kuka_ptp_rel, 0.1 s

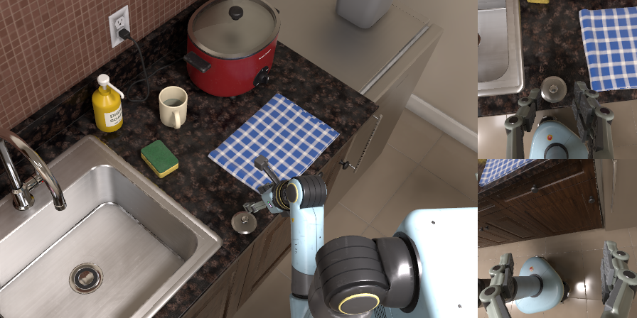R joints 11 36 83 -98 81 -43, 482 -327 1003, 27 69 -67, 67 -64 -39, 104. L joints -6 -1 134 -20 -100 -152, 378 312 1045, 42 32 -85, 60 -80 0, 44. Torso joints 613. Camera -331 534 2266, 56 -13 -82, -9 -99 9

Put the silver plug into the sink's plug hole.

R: PTP_REL {A1 -0.06, A2 -0.03, A3 -0.08, A4 0.00, A5 -0.10, A6 -0.17}
L: PTP_REL {A1 -0.09, A2 0.00, A3 -0.01, A4 0.01, A5 0.15, A6 0.05}
SET_torso({t1 -8.6})
